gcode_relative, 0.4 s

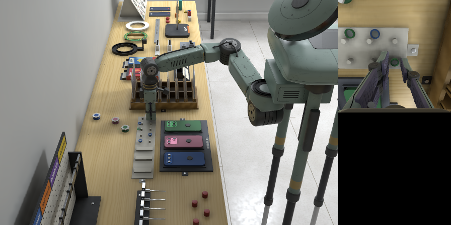R 681 -253 32, 0 0 -100, 0 -100 0, 22. Base. Camera 591 1365 1120, 0 -83 -55, -100 0 -1

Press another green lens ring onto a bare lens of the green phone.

G91 G1 X0.0 Y0.1 Z-0.3 A0.0 B0.0 C0.0 S9.3
